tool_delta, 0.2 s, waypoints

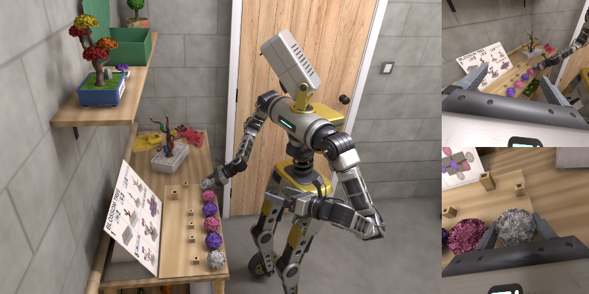R -47 1000 1281, -81 58 -9, -11 0 99, 70. L 209 650 797, -71 19 67, 70 31 65, 110. Base. Camera 1034, 2 51 86, 100 -3 0

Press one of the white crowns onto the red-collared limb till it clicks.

R518502487500500500490 L500500500 B500500500
